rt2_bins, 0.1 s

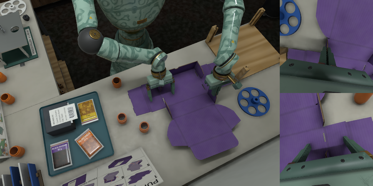R 558 -81 19, 50 -4 -86, -10 -99 -2, 107. L 672 133 80, 27 0 -96, -10 -99 -3, 3. Camera 851 -346 907, -36 18 -92, 42 91 1

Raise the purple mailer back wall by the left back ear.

0 128 128 128 128 128 128 6 120 129 128 126 112 129 247
